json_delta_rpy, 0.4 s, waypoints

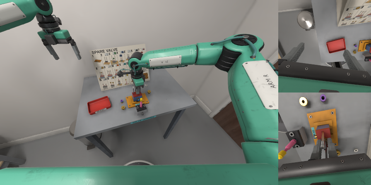R 564 7 100, 1 0 -100, 96 29 1, 17. L 625 378 302, 0 0 -100, 0 -100 0, 110. Camera 136 1 530, 69 -1 -72, -1 -100 0

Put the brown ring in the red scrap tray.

{"right": {"position": {"x": 0.0, "y": 0.0, "z": 20.0}, "rotation": {"roll": -0.3, "pitch": -0.2, "yaw": -0.1}, "grip": 0.11}, "left": {"position": {"x": 0.2, "y": 0.0, "z": -0.3}}}
